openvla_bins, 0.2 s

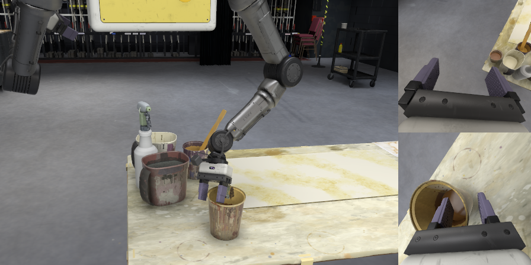R 38 199 1046, -17 96 -24, -87 -3 50, 50. L -503 -401 1322, 58 26 77, 52 62 -60, 94. Base. Camera 665, 2 -94 -35

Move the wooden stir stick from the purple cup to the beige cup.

128 128 128 128 128 128 137 128 128 128 128 128 128 255 128 128 128
